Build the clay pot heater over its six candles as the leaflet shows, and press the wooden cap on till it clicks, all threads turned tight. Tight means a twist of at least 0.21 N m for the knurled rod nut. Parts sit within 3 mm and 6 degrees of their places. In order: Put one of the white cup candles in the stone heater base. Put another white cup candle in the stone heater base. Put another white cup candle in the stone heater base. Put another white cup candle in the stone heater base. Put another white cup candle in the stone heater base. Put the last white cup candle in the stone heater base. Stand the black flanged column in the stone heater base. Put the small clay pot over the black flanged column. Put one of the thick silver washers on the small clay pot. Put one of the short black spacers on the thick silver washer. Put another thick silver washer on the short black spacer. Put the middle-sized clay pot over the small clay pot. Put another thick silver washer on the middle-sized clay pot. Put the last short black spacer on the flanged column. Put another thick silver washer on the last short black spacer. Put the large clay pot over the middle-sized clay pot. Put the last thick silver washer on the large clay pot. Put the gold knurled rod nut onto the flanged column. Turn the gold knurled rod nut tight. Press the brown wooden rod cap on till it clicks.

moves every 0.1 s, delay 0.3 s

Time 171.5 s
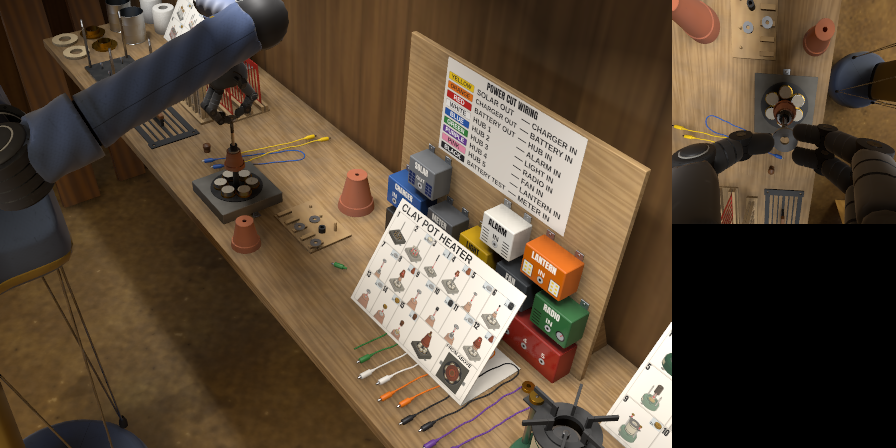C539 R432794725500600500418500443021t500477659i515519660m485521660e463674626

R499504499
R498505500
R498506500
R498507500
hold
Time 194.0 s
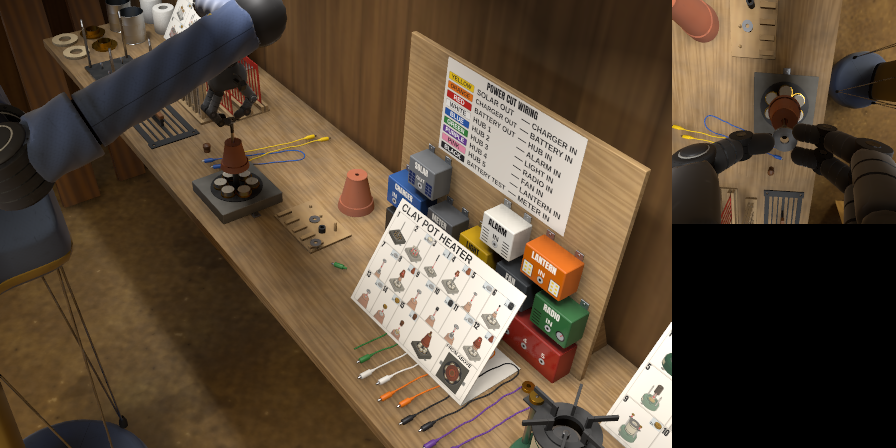C539 R432796725500600500418500443019t500477659i515519661m485519660e462674627

R498501500
hold
hold
R498507500
R499517500
R499528500
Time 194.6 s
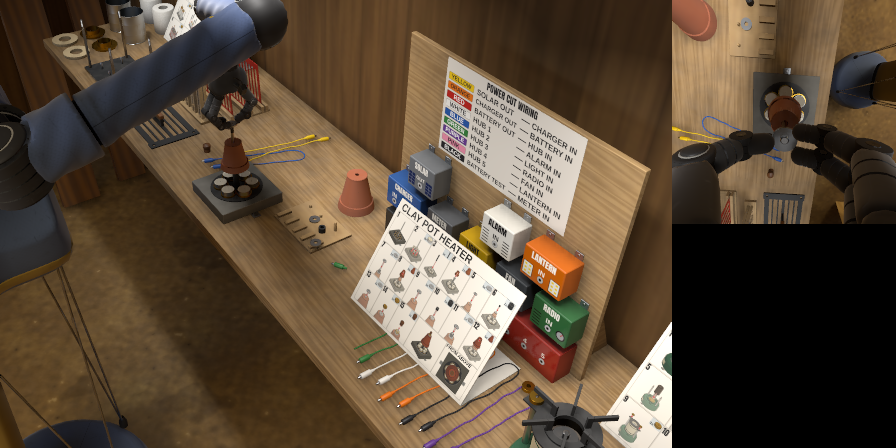C539 R432798725500600500418500443019t500477659i515519661m485519660e462675627

R499533501
R498526500
R498511500e500507503
hold
R498499500
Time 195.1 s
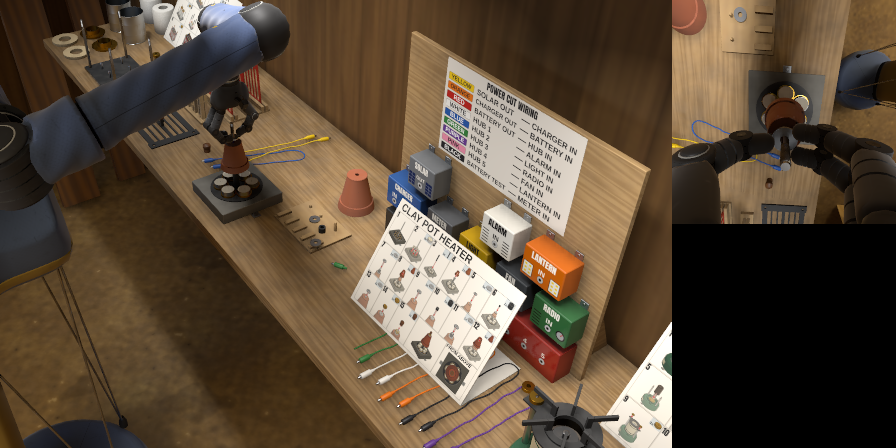C539 R432812725500600500418500443019t500477659i515519661m485519660e464684630

Rt500503499m500497498
hold
hold
R498499500m500497499
hold
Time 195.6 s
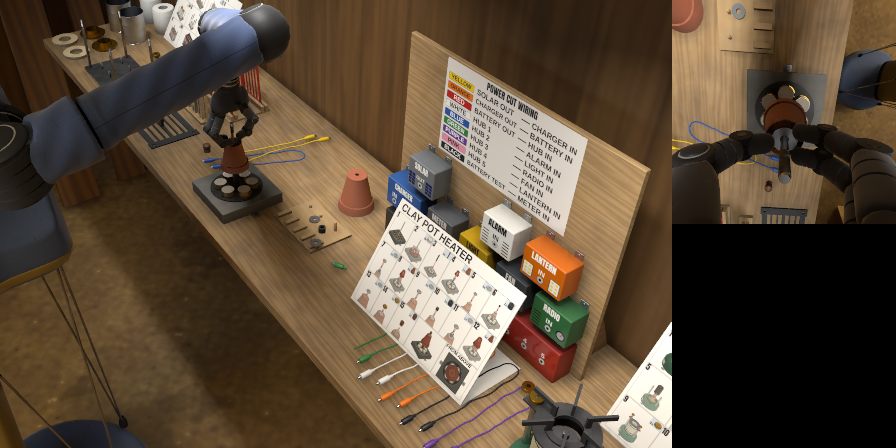C539 R432813725500600500418500443019t500477659i515519661m485519660e463684630

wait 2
Rt500501499i500499499m500498499
Rt500500499i500500501m500500499
Rt500498500i500502500m500502500
Rt500497500i500503500m500503500
R498499500t500496501i500505500m500505501
Rt500497500m500504500
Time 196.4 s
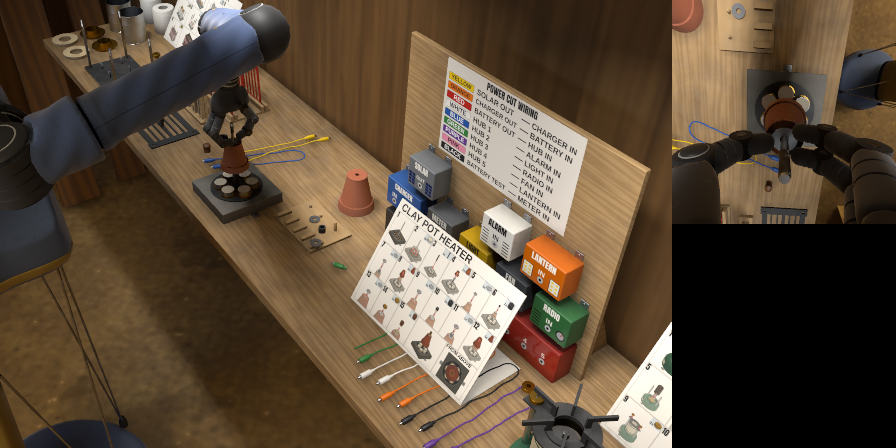C539 R432813725500600500418500443020t500477659i515519661m485519660e463684630

Ri500504500
Ri500503500
Ri500503500
hold
R498497500
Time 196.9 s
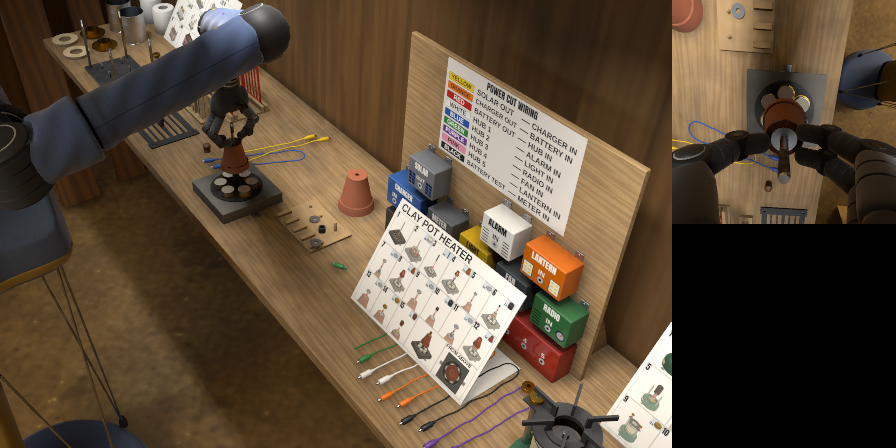C539 R432813725500600500418500443029t500473659i515524661m485524660e463684630

R498494500
R498490500i500499500
R498487500
R501487495t500501500
R505489485498501499500
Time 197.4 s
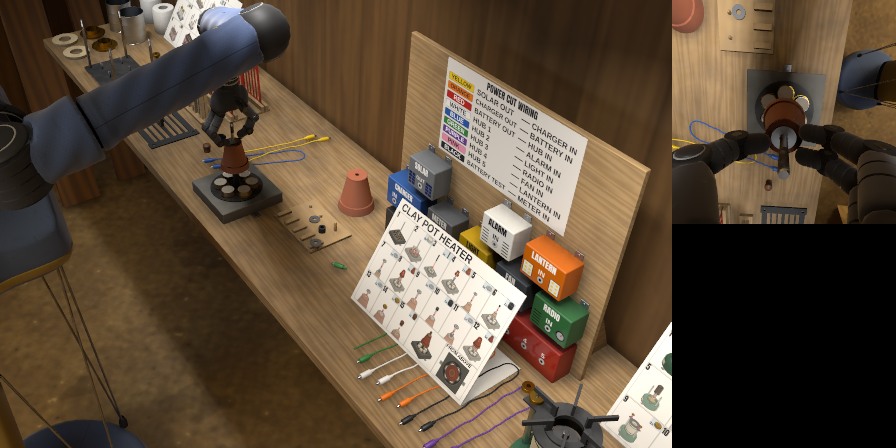C539 R432811724500600500418500443030t500473659i515526661m485524660e463683630

R513497476497500498500
R523508472497499498500
R531517472497500498500e512506483
R536522474497500498500e512509484
R536523478e511511486
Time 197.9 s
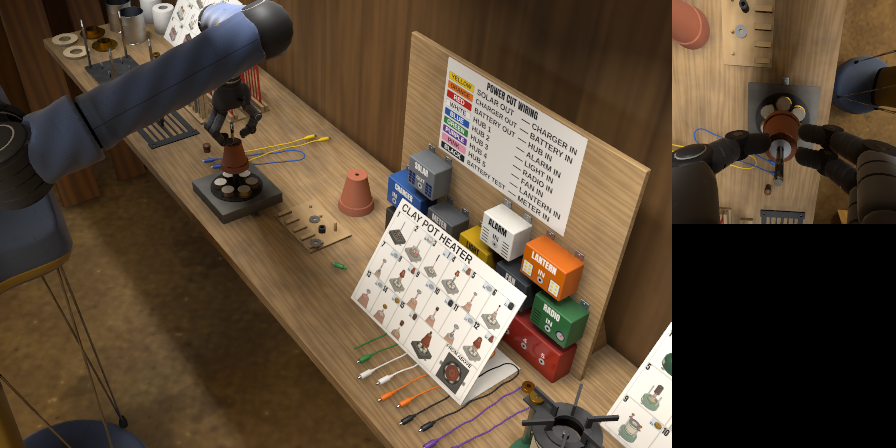C539 R438809716502600497418500443029t500474659i515525661m485524660e467680623

R536524479498499499500e512515486
R536524480498499498500e511516487
R537524480498500498500e510516488
R537524480e509515489
R538524480499500498500
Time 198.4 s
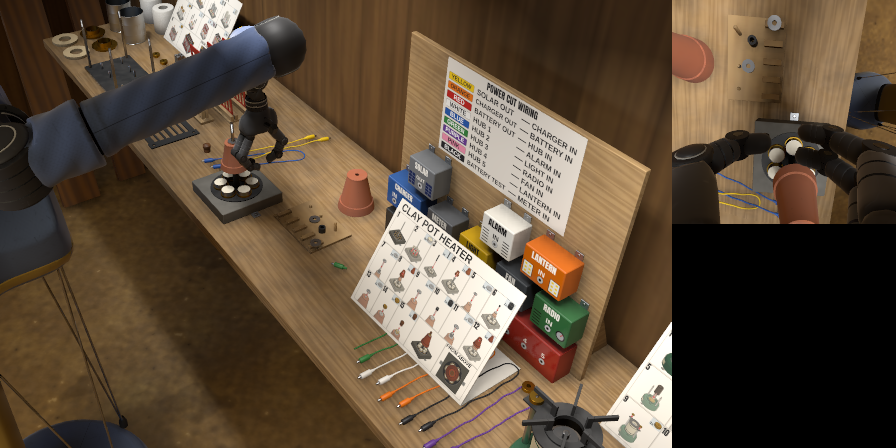C539 R458822703504600493419500442029t500474659i515525661m485524660e473686615

R537524480499500498500
R537525479499500498500
R536523480499500498500
R534522481
R529519483499500499500
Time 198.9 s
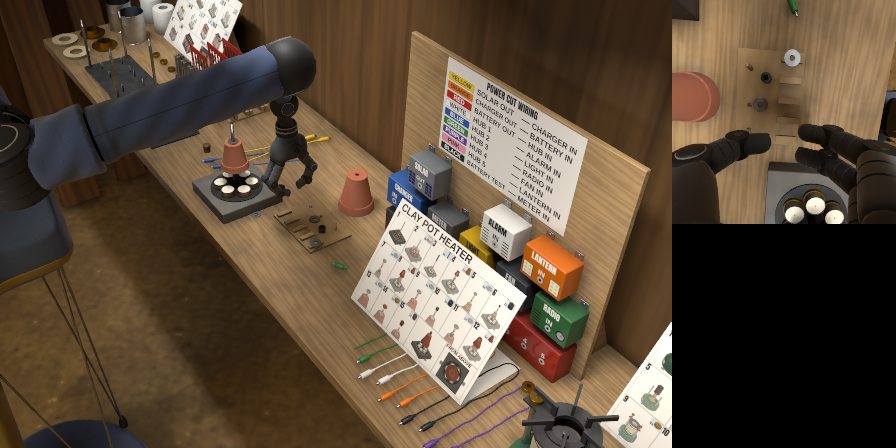C539 R479836692506599491419500442029t500474659i515525661m485524660e478693607

R525516485e503511496
R517511490499500499500e502510498
R510506494e503513496
R505503497e503513496
R502501498500500499500e501507499
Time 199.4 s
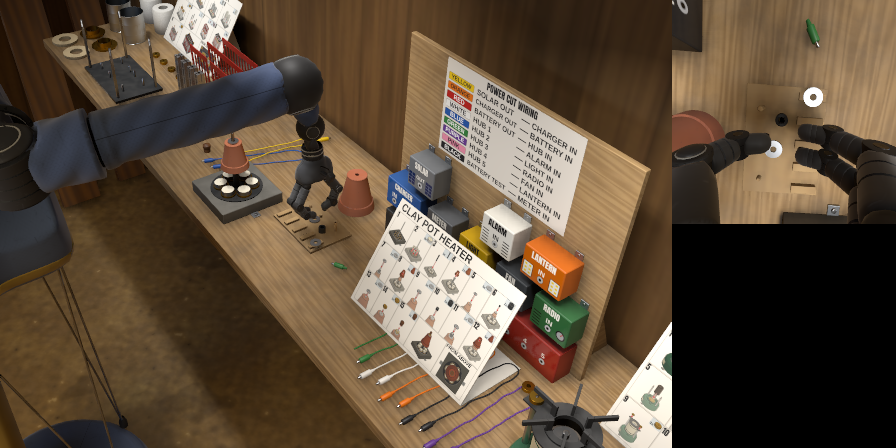C539 R495847683507599489419499442029t500474659i515525661m485524660e481699603

hold
R498498501
hold
hold
hold
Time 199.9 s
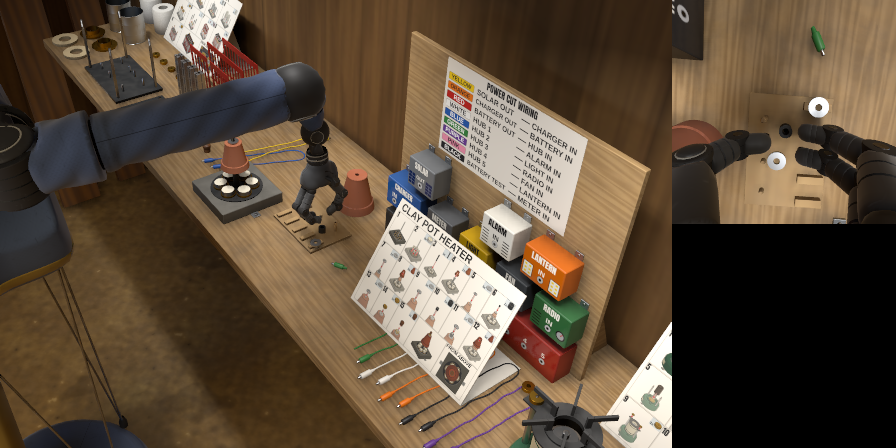C539 R497848682508599489419500442029t500474659i515525661m485524660e482702602

R499498500
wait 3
R499509500t500501499i500498499m500499500
R499519500t500503499i500497499m500498500
R499521500t500501500i500499500m500499500
R499516500t500502499i500498499m500498499
R498511500t500500501i500501500m500500501
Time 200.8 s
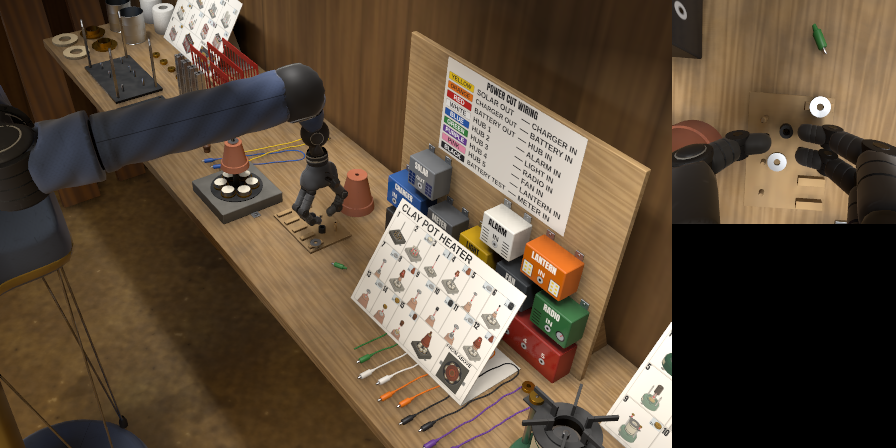C539 R497852682508599488418500442027t500475658i515524660m485524660e482705603

R498508500
Rt500499501i500501501m500501501
hold
R499498500
hold
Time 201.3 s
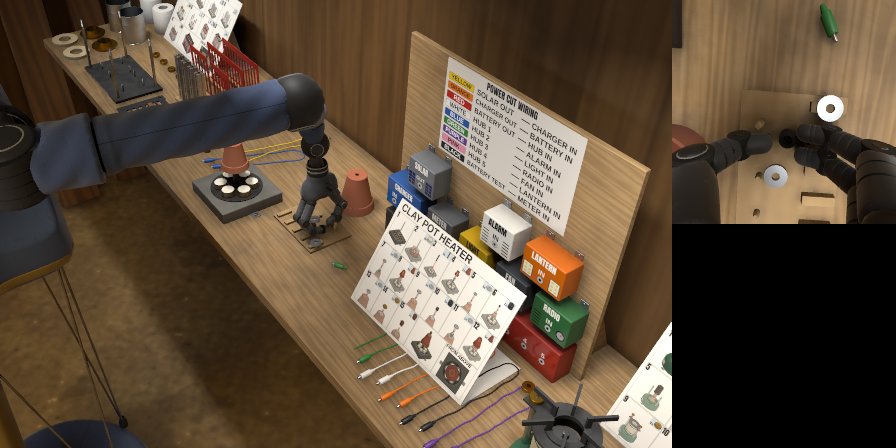C539 R497858682508599488419500442026t500475659i515524660m485523661e481709604

Rt500505500i500495500m500495500
hold
Rt500505500i500494500m500494500
Rt500503500i500494500m500494500
Rt500503500i500495500m500494500
Rt500503500i500494500m500494500
Rt500499499i500499499m500494499
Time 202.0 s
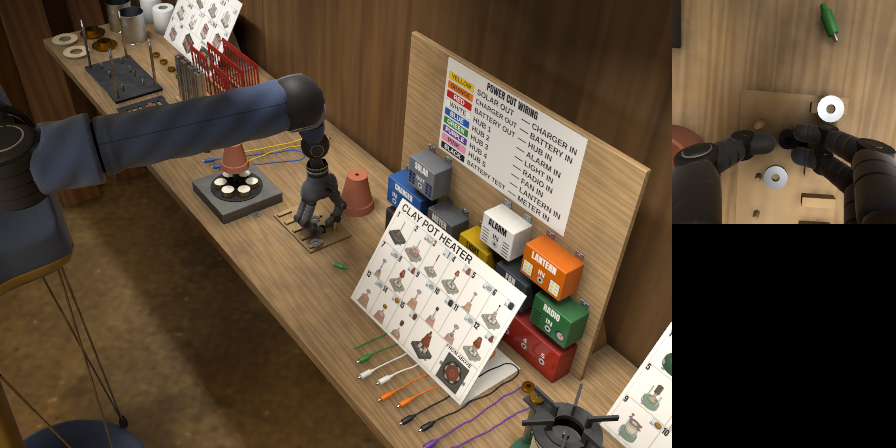C539 R497858682508599489419500442016t500480659i515519660m485518661e481709604

Rt500500499i500499499m500499499
Rt500502498i500498498m500499498
Rt500505498i500497498m500499498
Rt500504499i500497499
R498496500t500503499m500498499
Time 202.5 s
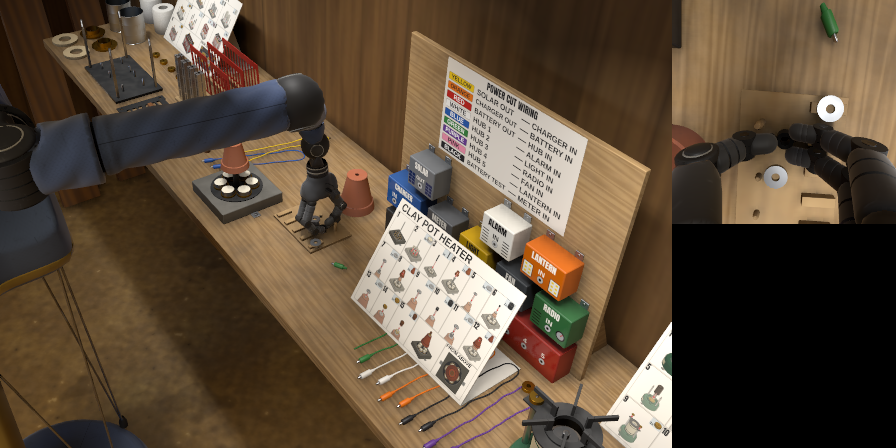C539 R497858682508599489419500442011t500481659i515515660m485512660e481709604

R498493500m500497499
R499490500
R499489500i500497499
R498488500
R497488501
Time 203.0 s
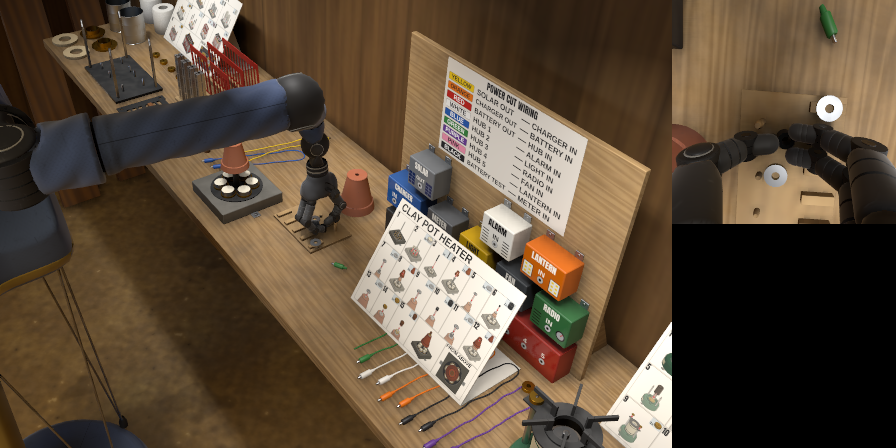C539 R497857682508599489419500442009t500483658i515514660m485513660e482708603

R492487504i500497498
R485484509
R477478514e494488512
R472473517
R468468519499500501500
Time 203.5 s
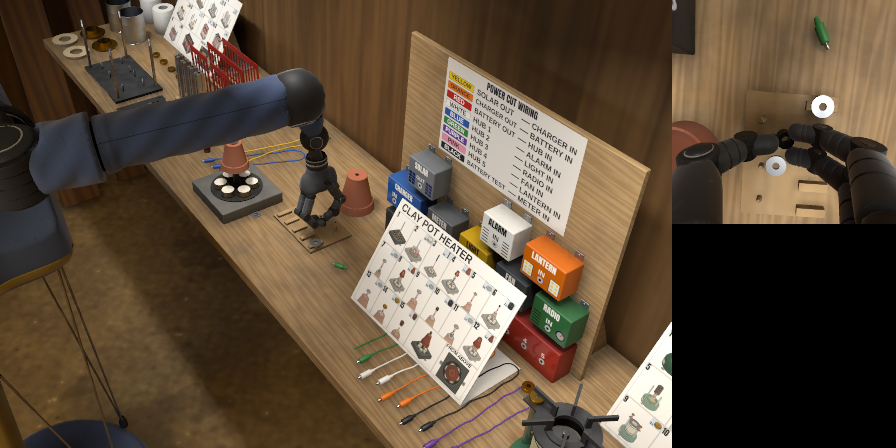C539 R495851683508599489419500442008t500483658i515514660m485512660e481704603

R466466520
R465465521t500503499i500496498
R466466520t500504498
R467465520499501501500m500497498e487481519
R465465521e486482520
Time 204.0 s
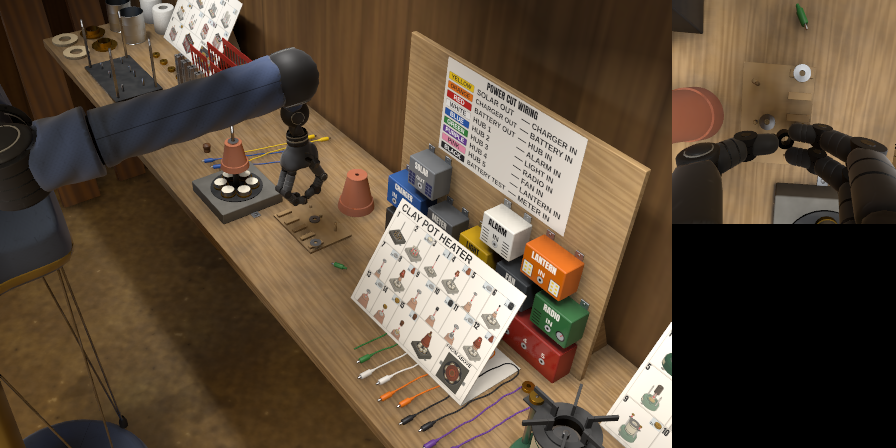C539 R479836693508599488419499442008t500482658i515514660m485512660e477694610

R465464521e486483519
R466465520499500501500e485482519
R467463520499501501500e478470523
R466465520499501501500e476470524
R466465521499500501500e479478521
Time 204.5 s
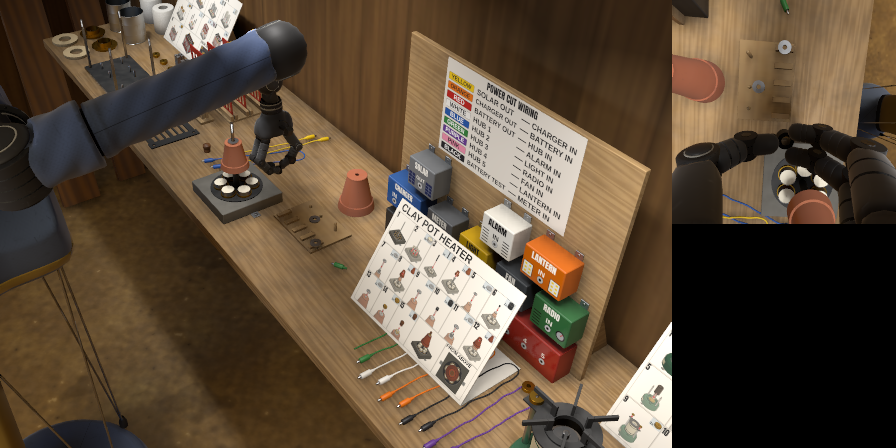C539 R462817704507599488418499443008t500483658i515514660m485512660e470683619

R467466521499500502500e476476522
R468469522e471472524
R468473522499501501500e473480523
R472481521e480493521
R477488519499500501500e485500518
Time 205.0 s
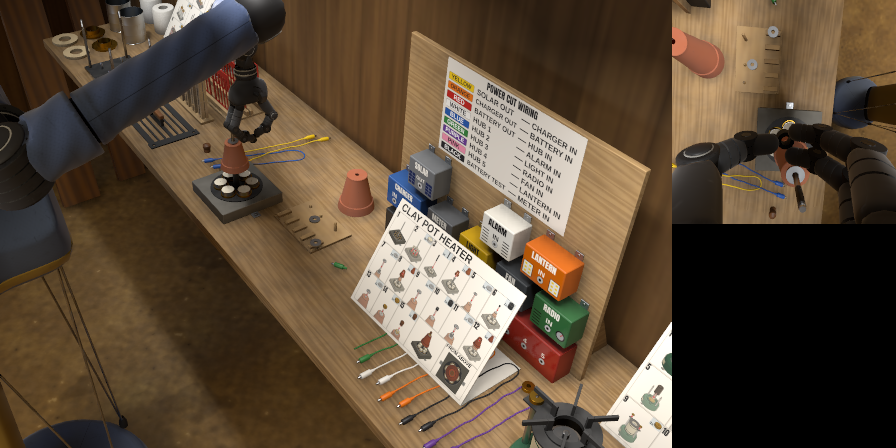C539 R445799715505599486418496443008t500483658i515514660m485512660e456666630

R484496513e489504515
R489500508e493505510
R495500504e497504505
hold
hold
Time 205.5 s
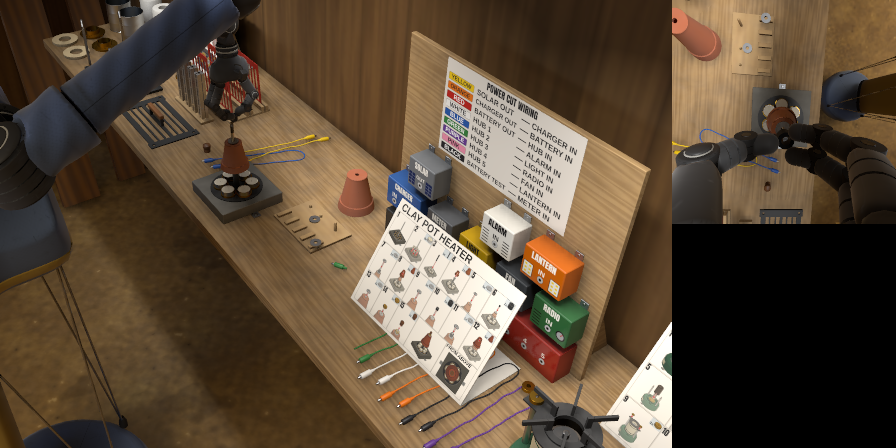C539 R433792724504599485418494444008t500483658i515514660m485512660e448664638

hold
R498501500499500503500
R497504501497501505500
R498505500498501504500
R498505501
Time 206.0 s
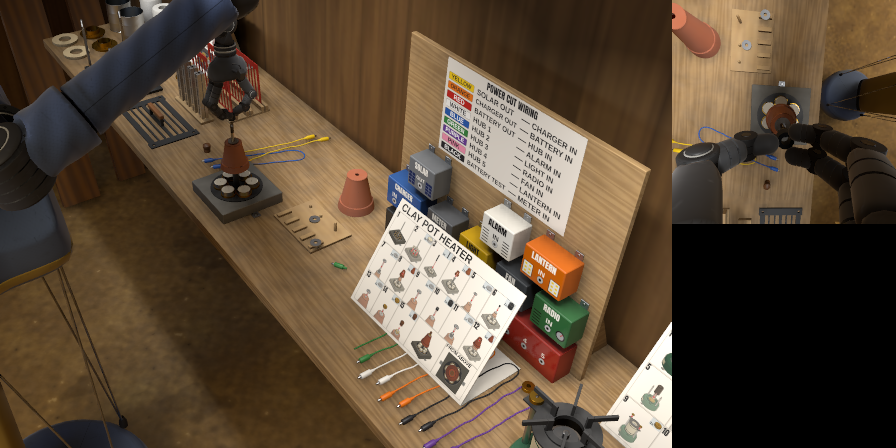C539 R432792725503599485418494444008t500483658i515514660m485512660e449664639

R498505500
R498507499
R498511500
R498517500
R499526500
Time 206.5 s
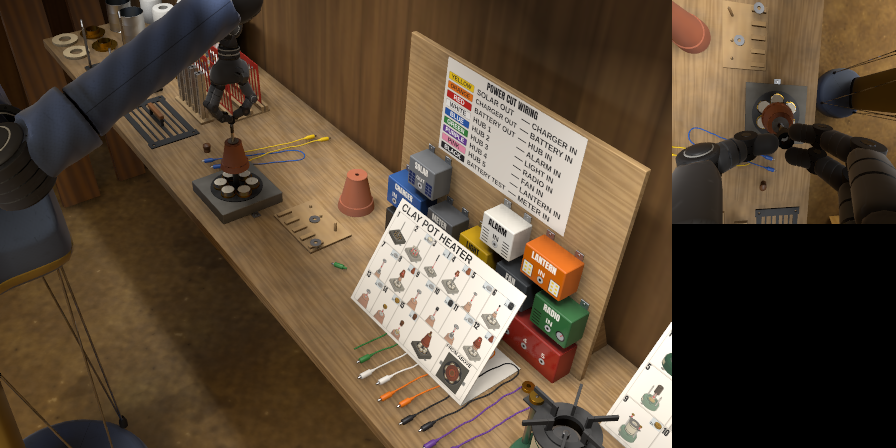C539 R432796725498599483418489445008t500483658i515514660m485512660e450668640

R499531500
R498524500
R498511501
hold
hold
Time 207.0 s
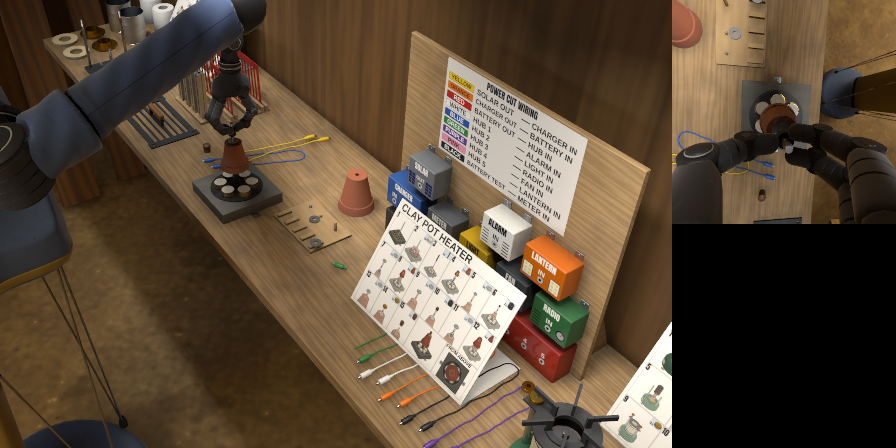C539 R432809725498598482418488445008t500483658i515514660m485512660e451677642

R498500500t500502499m500498499
Rt500501500i500499500m500499500
Rt500499500i500501500m500501500
Rt500498500i500503500m500503500
Rt500496500i500504500m500504500
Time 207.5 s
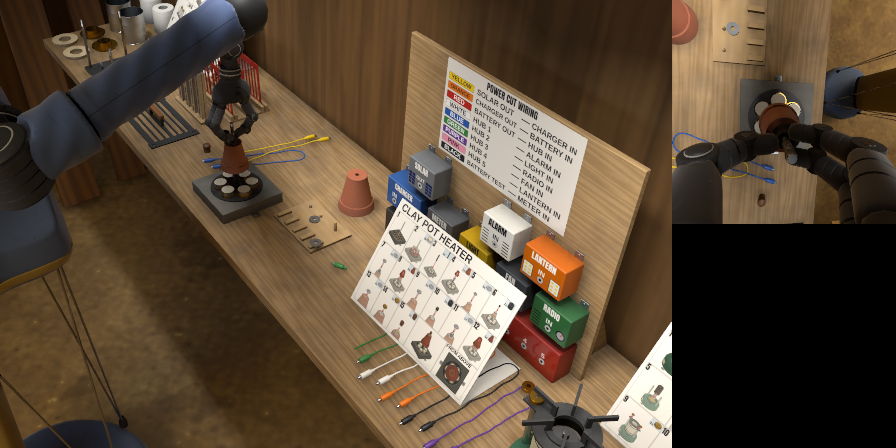C539 R432810725498599483418489445008t500482658i515514660m485512659e451677642

Rt500495500i500505500m500505500
Rt500491500i500510500m500511500
Rt500494500i500508500
Rt500497500
hold
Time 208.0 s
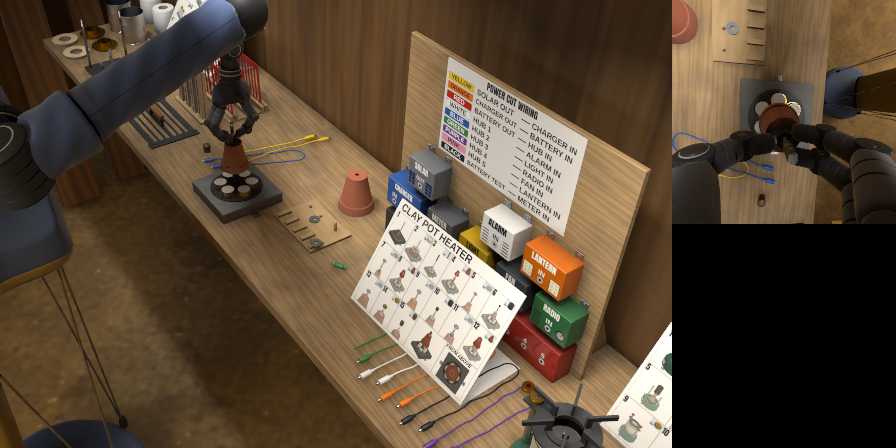C539 R432810725498599483418489445021t500476658i515520660m485518660e451677642

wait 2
R499498500
R498495500
R498491500
R498485500e495489501
R500481498500499500500e496487499
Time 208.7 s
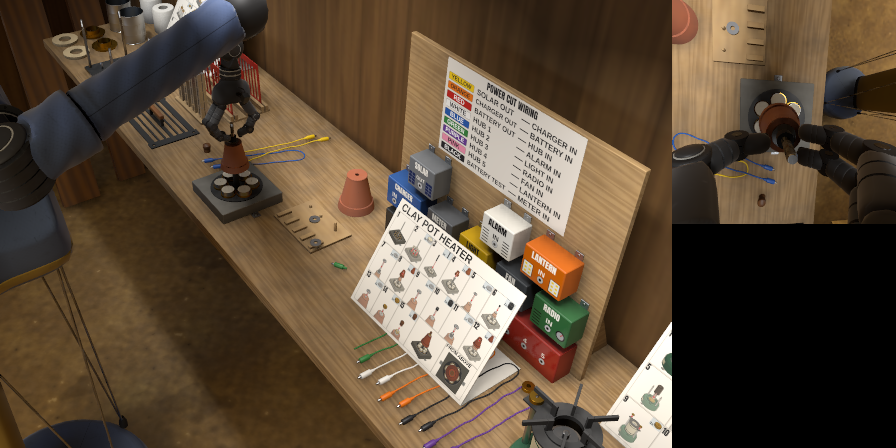C539 R432810725498599483418489445030t500473658i515526660m485525660e451677642

R505485486501496500500
R512495473503492500500
R523508465503489500500
R530517464503488500500
R533523466503489500500
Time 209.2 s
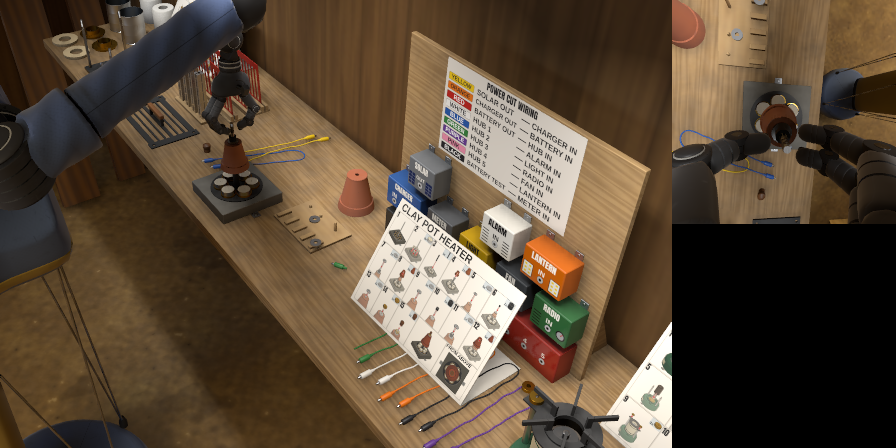C539 R434803721499599484420490441030t500473658i515526660m485525660e455670635

R532526468503490500500e523509470
R531527470503490500500e521510472
R532527470502490500500e521513471
R533527470502491501500
R534527470502492501500e526529465
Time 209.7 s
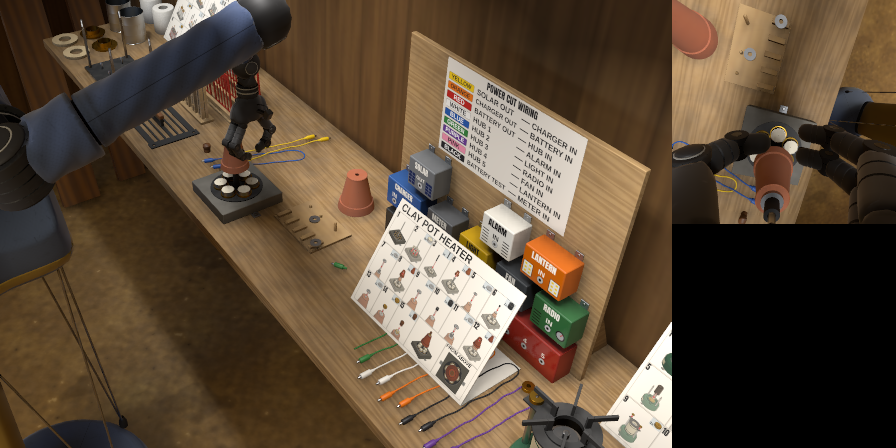C539 R451815703502599490434494425030t500473658i515526660m485525660e467673618

R534527470503493500500e526531462
R533528469503494500500e521525465
R532527470502495500500e519528466
R532526471502496500500e520533461
R532526471502497500500
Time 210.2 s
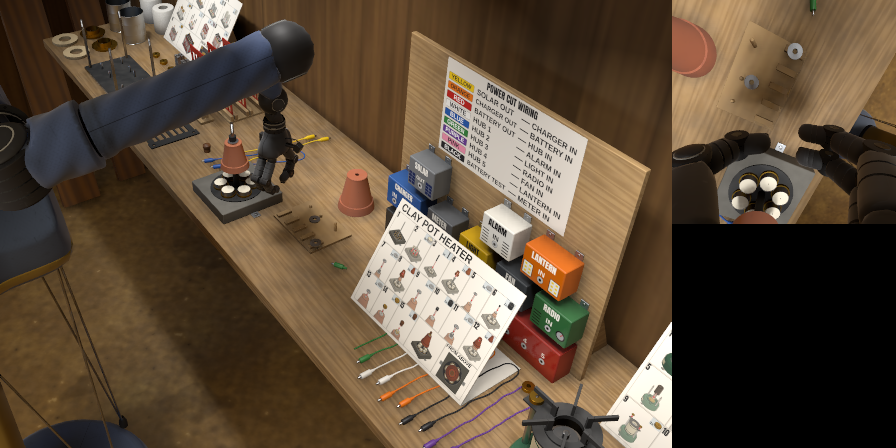C539 R469830687501600495446496416030t500473658i515526660m485525660e480685600

R530523473502499500500
R524519477502500500500e511526469
R519515482e510529471
R513510487501500500500e506519481
R507505492
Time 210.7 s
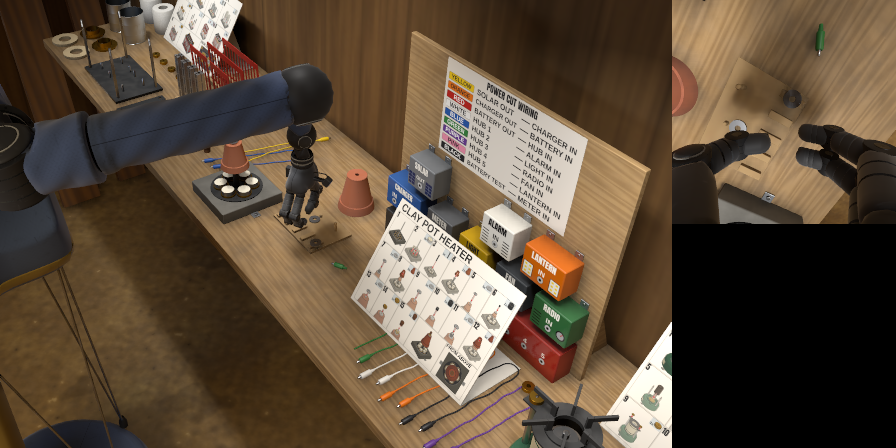C539 R487845672500600498451499413030t500473658i515526660m485525660e488698582

R502501497
hold
hold
R499506500
R499515500
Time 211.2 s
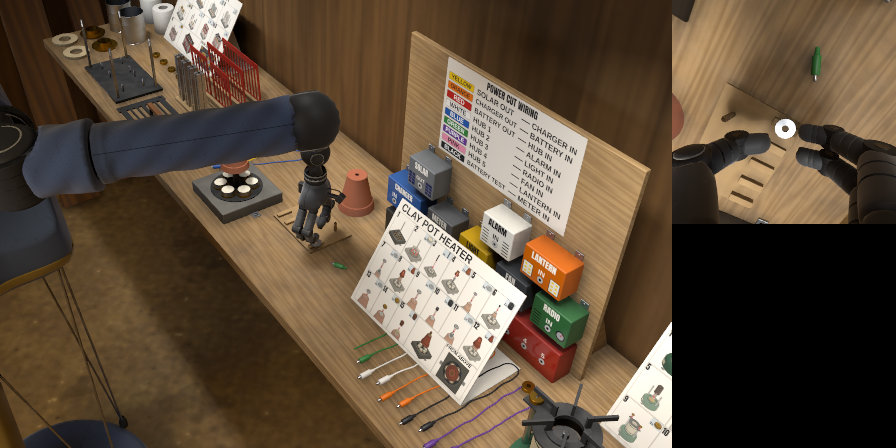C539 R492849666500600500451500413030t500473658i515526660m485525660e489703576

R499518500
R499515501
R499510501
R498507500
R498503499
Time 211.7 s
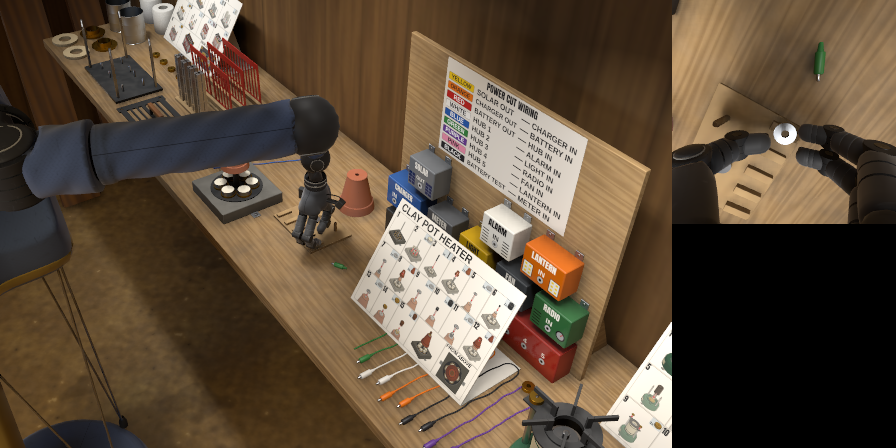C539 R492855666500600499451499413030t500473658i515526660m485525660e489708578

hold
R499499500m500500501
hold
Rt500505501i500496500m500497501
Rt500505500i500495500m500496500
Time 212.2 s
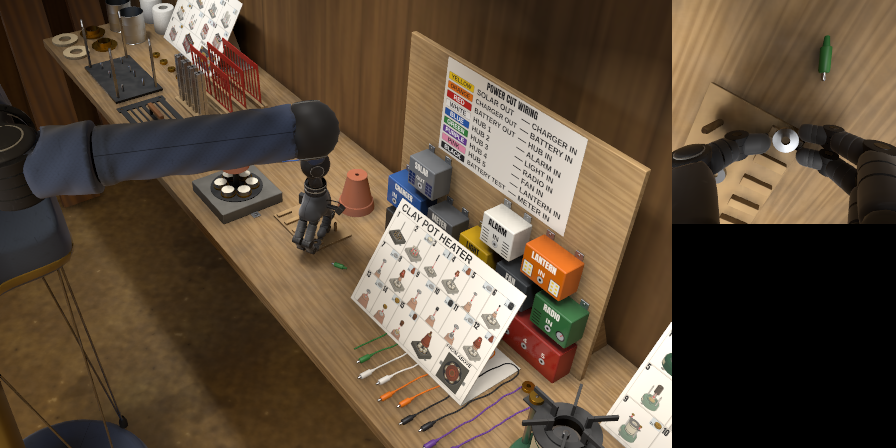C539 R492858666500600500451500413030t500473658i515526660m485525659e489709578

Ri500495500m500495500
Rt500503500i500495500m500495500
Ri500495500m500496500
Rt500498500i500498500m500501500
Rt500500499i500499499m500499499
Rt500501498i500498498m500498499
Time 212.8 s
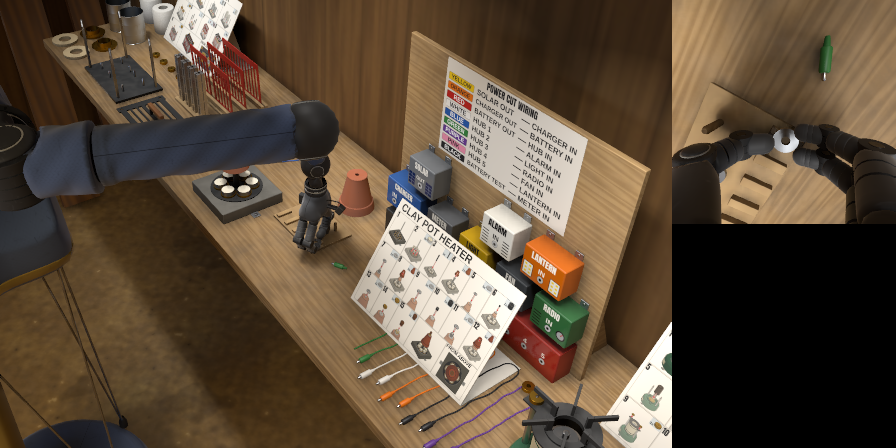C539 R492858666500600500451500413021t500478659i515520660m485521660e489709578

Rt500501499i500500499m500499500
R498496500i500499500m500498500
R498493500t500502500
R499489500
R497486501i500498499
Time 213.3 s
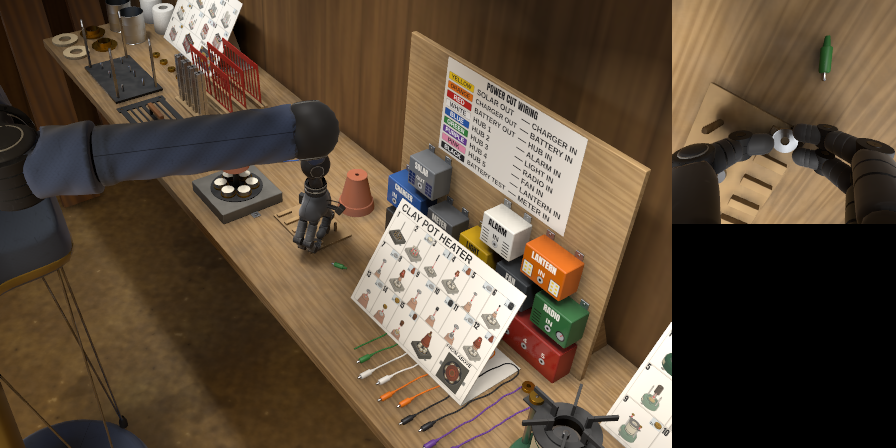C539 R492858666500600500451500413021t500477658i515519660m485521660e489709578

R491483507m500498499
R485480514t500502499e497489511
R478475522
R473470527
R470467528
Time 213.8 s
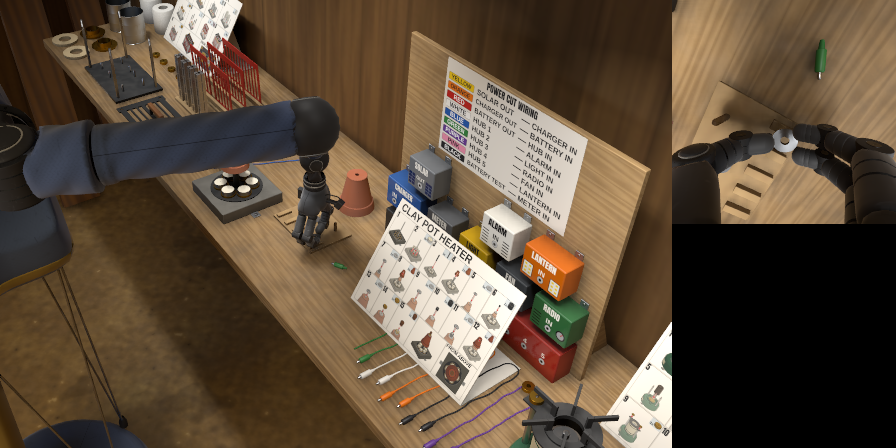C539 R490852668500600500451500413020t500477659i515519660m485520660e489704579

R469465528
R468466528e492483522
R469466528500501500500t500503499e490482525
R469465529500502500500m500497499
R468466529500504501500
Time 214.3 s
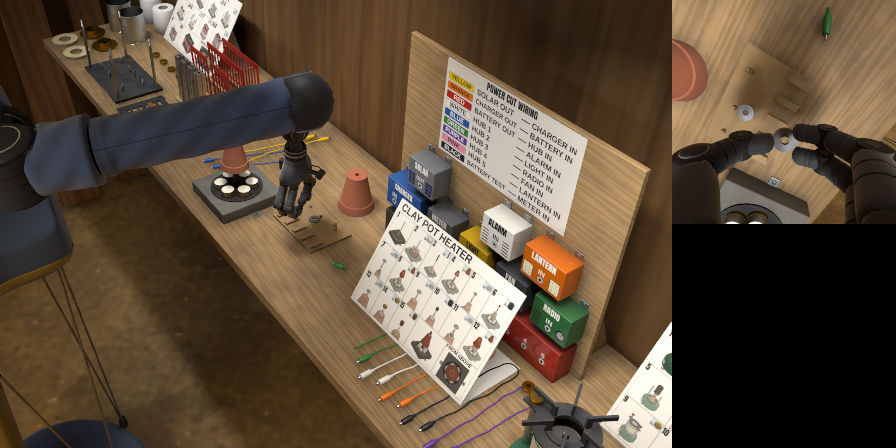C539 R476836682500600500451500413020t500477659i515519660m485520660e485695590

R469465528500507501500
R469465528500511500500
R469465528499514500500t500503498
R469465529500516500500e486488526
R468466529500517500500e485487526
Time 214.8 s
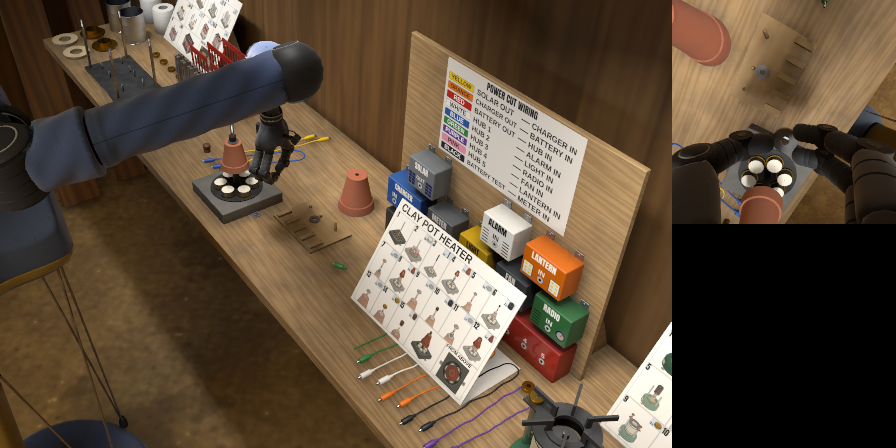C539 R460818697500600500444500417020t500477659i515519660m485520660e479687602

R468467529500517500500e480479529
R470470529500514500500e476473530
R471474528500510500500e478480528
R474481525
R478490521500502501500
